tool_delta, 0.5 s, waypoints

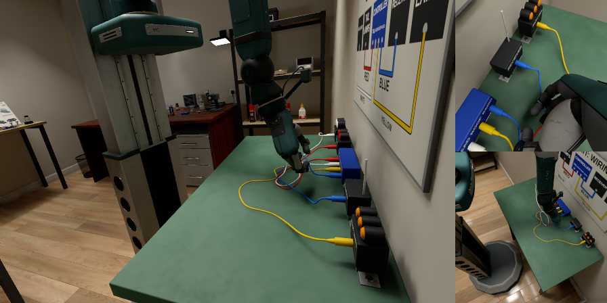R 163 224 511, 59 75 30, -30 55 -78, 11, tips 17 29 107, 18 65 108, 6 44 74. Base. Camera 298, -4 33 94, 99 12 0

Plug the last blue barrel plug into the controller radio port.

R419456448495504460499t500500500i500500500m500500500 B500500500
